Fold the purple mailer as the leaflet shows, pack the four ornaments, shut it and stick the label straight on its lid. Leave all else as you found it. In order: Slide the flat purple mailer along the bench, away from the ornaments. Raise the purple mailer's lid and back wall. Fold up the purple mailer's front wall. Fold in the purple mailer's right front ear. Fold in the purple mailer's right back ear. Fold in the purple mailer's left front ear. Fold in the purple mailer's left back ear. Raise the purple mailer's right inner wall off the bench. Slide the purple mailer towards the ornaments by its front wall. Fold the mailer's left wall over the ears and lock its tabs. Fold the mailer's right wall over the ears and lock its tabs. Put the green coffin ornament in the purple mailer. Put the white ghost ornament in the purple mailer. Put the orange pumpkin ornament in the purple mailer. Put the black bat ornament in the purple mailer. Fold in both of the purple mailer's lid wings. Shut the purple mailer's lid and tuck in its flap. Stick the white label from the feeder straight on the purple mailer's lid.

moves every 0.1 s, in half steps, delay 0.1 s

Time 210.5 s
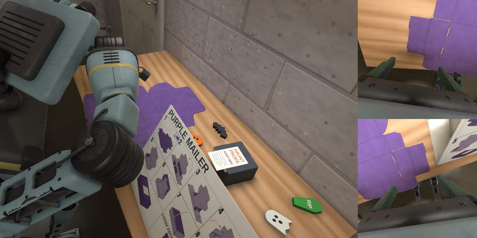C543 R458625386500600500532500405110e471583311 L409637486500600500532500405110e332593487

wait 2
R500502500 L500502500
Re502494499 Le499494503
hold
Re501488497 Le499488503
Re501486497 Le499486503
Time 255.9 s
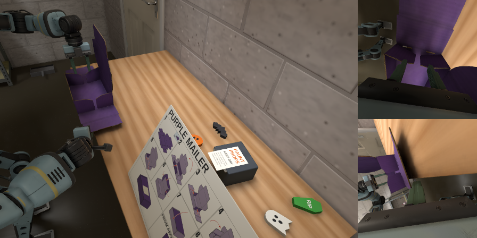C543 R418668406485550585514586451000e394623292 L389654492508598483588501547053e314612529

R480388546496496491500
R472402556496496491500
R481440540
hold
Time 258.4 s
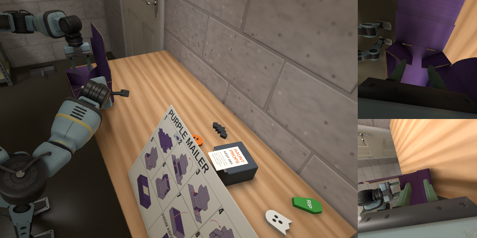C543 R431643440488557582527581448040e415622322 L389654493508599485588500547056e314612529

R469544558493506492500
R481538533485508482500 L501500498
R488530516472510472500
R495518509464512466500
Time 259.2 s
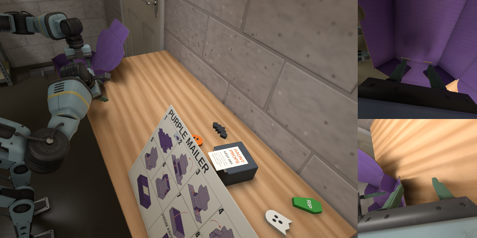C543 R423654454520579558543547422069e418622346 L389656492507599484588501547054e314613529

R503528499466502475500
R504528498469500482491
R504528498470500485500
R501526494475500488488
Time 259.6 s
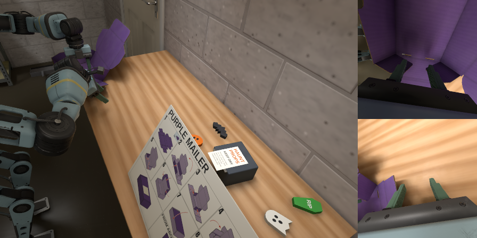C543 R423660454537585537547517413060e418620358 L389656492507599484588501547054e314613529

R502524489482500492500
R504518486490500494487
R505508484495500497500
R506500485498500499465
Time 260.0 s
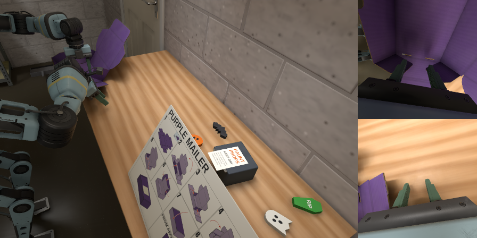C543 R424665452544587524548501412035e418619363 L389656492507598484588501547054e314613529

R505496491
R502494497
hold
R500496500
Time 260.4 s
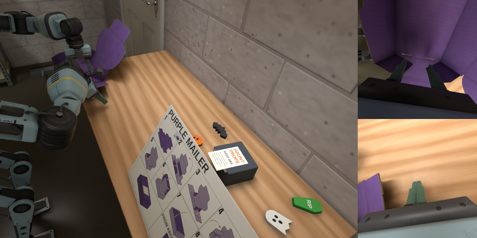C543 R424664449544587524548500412000e418618362 L389656492507598484588501547054e314613529

hold
R500500500
hold
hold
R503490495 L476460521496498495482
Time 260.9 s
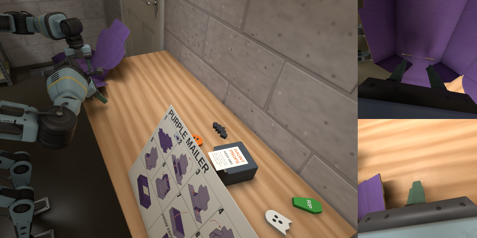C543 R425664449544587524548500412000e418618362 L389656492507598484588501547054e314613529

R505478491501502503500 L449424544492498491500
R505472491506518513500 L420432551487498486500
R504476489513534526540 L400464546484498484500
R507476488513546533540 L390482543482496480500
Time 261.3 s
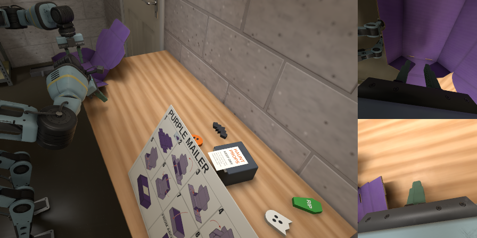C543 R425660448542588523543504410000e419617360 L379645499513597479588498548036e300608535

R504476489513552538540 L386494540482496480500
R501474491510554538540 L390520538484498484500
R499474490508556537540 L404542534485498487500
R495476493505556535540 L445554523491498492500
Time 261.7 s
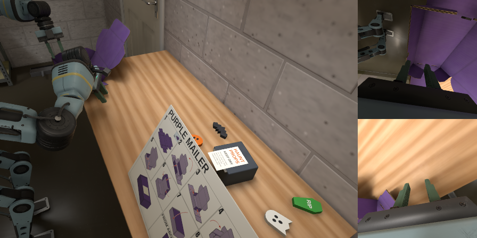C543 R426655446525595519503519402047e419618360 L355645508527590467586492551036e263597536

R493476492502556536540 L485558510
R492476493501558535535e504486509 L505560503500500500500
R490476494497558533500e513466505 L505556503500500500464
R487476495494558531500e516460505 L501534503
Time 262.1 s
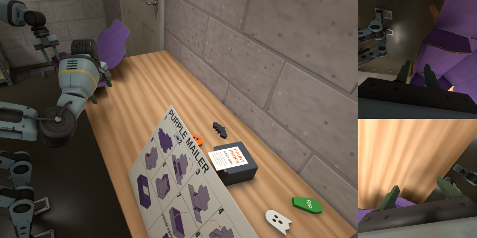C543 R425649444506599515457516411104e419617362 L348657511531588463585491552036e256593535

R487476495493558533500e513464505
R487476495490558533500e511464504
R489478496487554530500e510466503
R492486498490532517500e505480503
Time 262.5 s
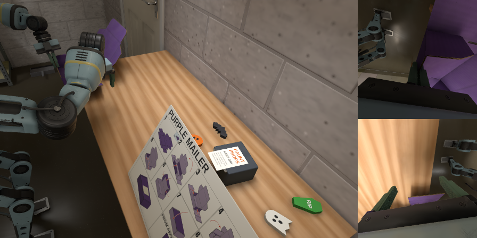C543 R422644443487599511421496439110e421609363 L348661511531588464585491552003e256594535

Re502494501
hold
R500500500500500500500
hold
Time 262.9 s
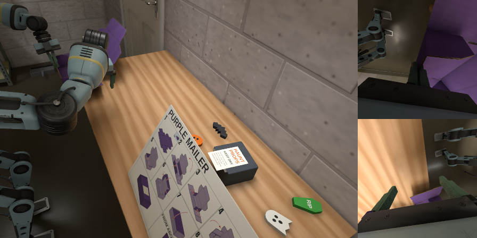C543 R421642442480598509414487451110e422606363 L348661511531588464585491552002e256594535

L502502497
L509502484
L519502467
L530502448e534526506
L536504433500504500500
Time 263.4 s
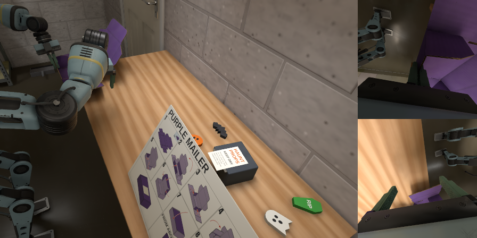C543 R421642442480598509414487451110e422606363 L350661508531588464585491552003e258597535

L540504426
L540502426499504502500
L540502426
L540502426
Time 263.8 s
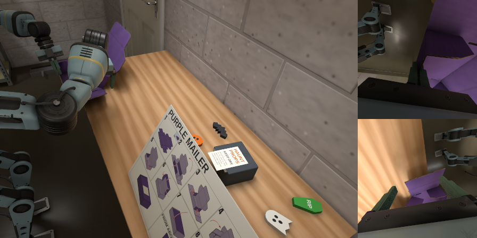C543 R421642442480598509414487451110e422606363 L359661493530588464586491550003e268605536

L539504425498502499500
L540504426498504499500
L540504426e571538486
L539502428
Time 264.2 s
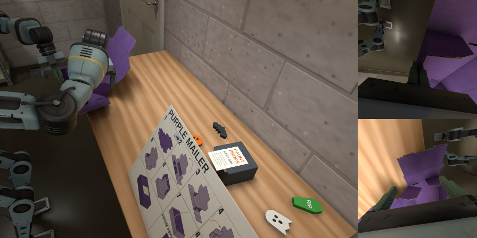C543 R421642442481598509414487451110e422606363 L367661477530589464587491549003e283616534

L532504440496502500500
L522504457
L511504476496502500500
L503504490497502501500
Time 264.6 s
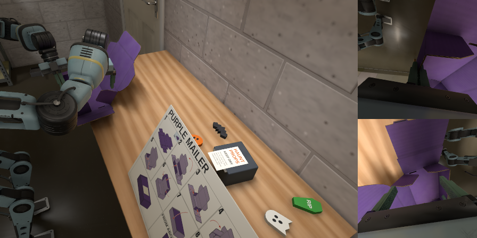C543 R421642442480598509414487451110e422606363 L374661465530588464587490548003e295622530

hold
hold
L499504497497500501529
hold
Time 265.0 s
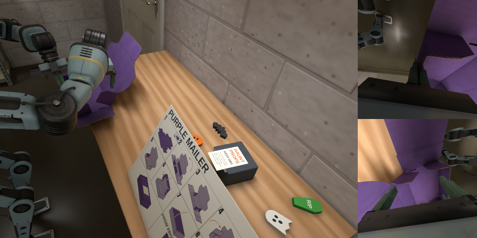C543 R421642442481598509414487451110e422606363 L375661464530588463587490548003e296622530

L500502500
hold
hold
hold
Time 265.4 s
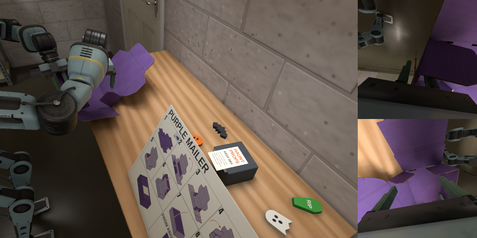C543 R421642442480598509414487451110e422606363 L375662464529588463587491548032e296623530

L493476500
L480432502
L463424516
L445458535
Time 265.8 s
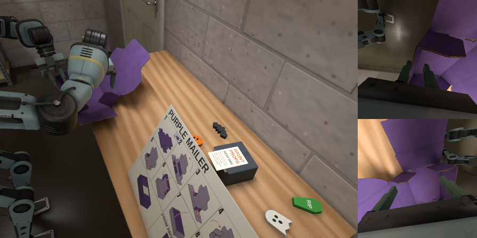C543 R421642442480598509414487451110e422606363 L372653465530588462587491548032e296620531

L436490551500502500468
L435500557
L442502561500510493500
L451508561501526478500
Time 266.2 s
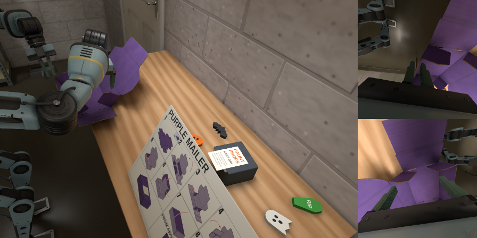C543 R421642442480598509414487451110e422607363 L358650476530588462588490546007e279610536

R500502500 L460512560503536467500
R499504502 L468516560504538465500
R499506502 L475518559506536466500
R501506503 L479518557507532467500
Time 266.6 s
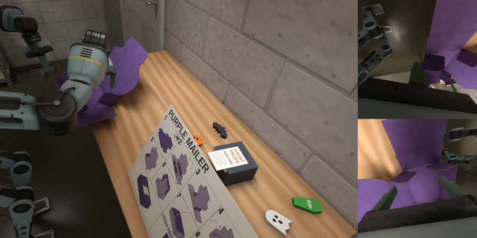C543 R421642442480598509414487451110e422607363 L350653489539581455592468523000e257595535

R501506503 L480516555507530467500
R499504502 L481516553507530467500
R499504502 L487518555510528467500
R499506502 L491522555511526465500
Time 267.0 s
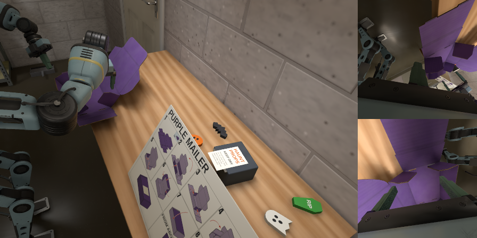C543 R421644443480598509414487451110e422607364 L345656501547572450584446501000e249586532

R499506502 L494524554509528464500
L501528558511528460500
L508532562515530458500
L513538565517530454500
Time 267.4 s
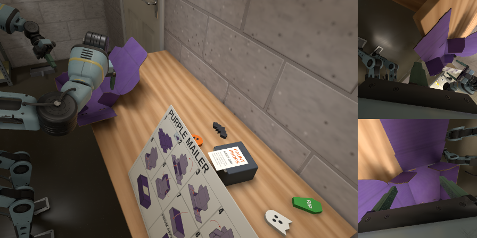C543 R421644443480598509414487451110e422608364 L345662514556562445564426481000e249587532

L515540569518530448500
L512532555517522459500
L506516526509510480500
hold
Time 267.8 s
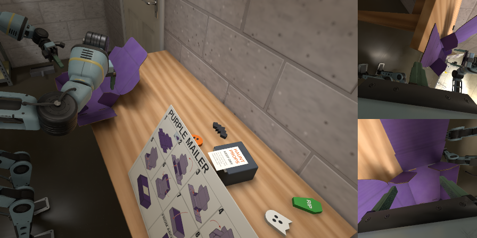C543 R421645443480598509414487451110e422608364 L348670527563550440534414463000e254598533

hold
hold
R492506493
R486510488500498500500
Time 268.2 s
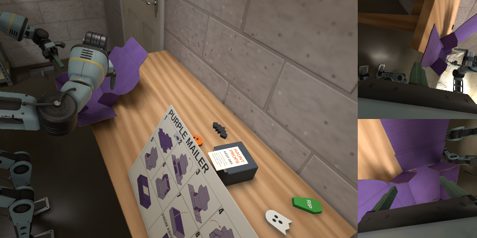C543 R420644443480598509414487451110e422608364 L348670526563550440533413462000e254599533

R492520491
R496526495
R488520493499500502500
R478508487498498503500
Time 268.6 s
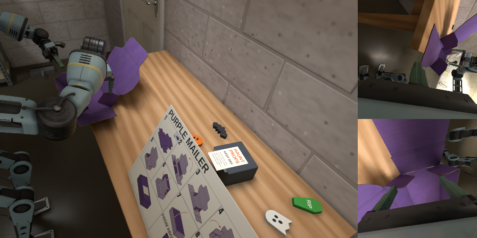C543 R419648441481598509414488450110e421610362 L348670526563550440533414462000e254599533

R471512483499498502500
R471514483501500498500
R478520487505500491500
R489522496508502486500 L504504498
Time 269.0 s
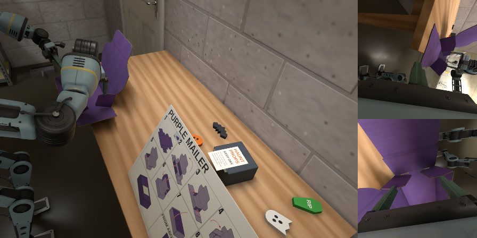C543 R413649438483598511414491449110e422612358 L347670526563550440533414462000e254599533

R494522503503502490500 L510528483
R494522510499504497478 L517550466e516526500
R494526515 L533536447
R492532514498500503464 L543502442
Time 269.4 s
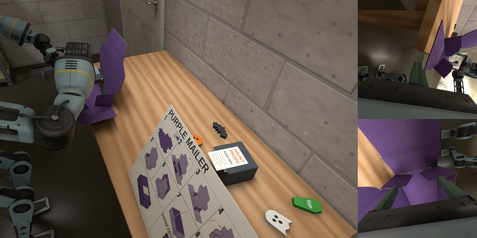C543 R412651439491598515413499451098e421613356 L350676521563550440533414462000e256602533

R493534512499500502500 L528474463
R496534511497502501479 L512448491503500499500
R496532507 L510416494507500500500
L516392480508502498500
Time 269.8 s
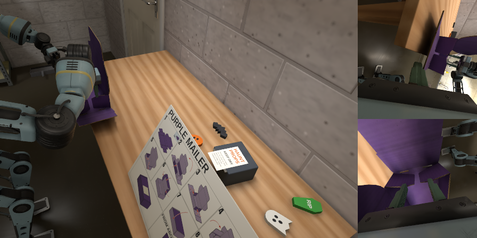C543 R410654442490598515413499451053e420615359 L355668514563551441532414461000e257601534

L527386458510504499500
L532400445510504499500
L522442462
L510482487
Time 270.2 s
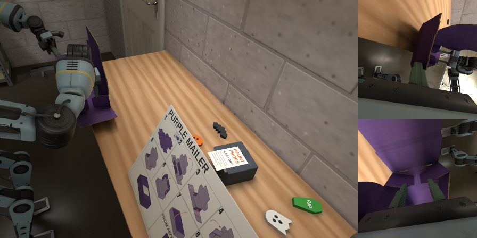C543 R410654443490598515413498451053e420615359 L361646505562554444530417453000e253591534

L503498499
hold
hold
hold
hold
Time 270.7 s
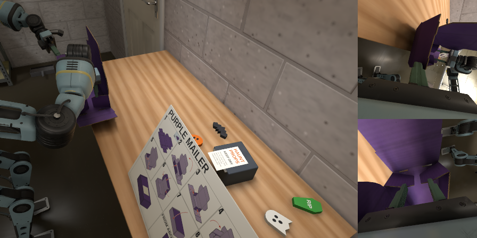C543 R410654443490598515413499451053e420615359 L361645505563554444530417454000e253591534

L504500500
hold
hold
hold
L495538532497500501500
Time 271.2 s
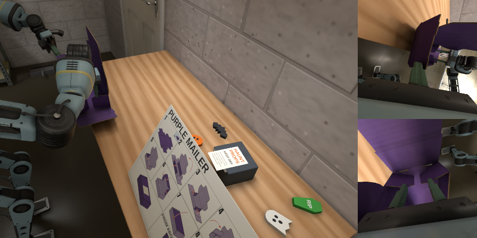C543 R410654443490598515413499452053e420615359 L361645505562554444530417454000e253591534

L493574560492498502500
L517588570490496501500
L551580567493496500500e563572507
L578550561
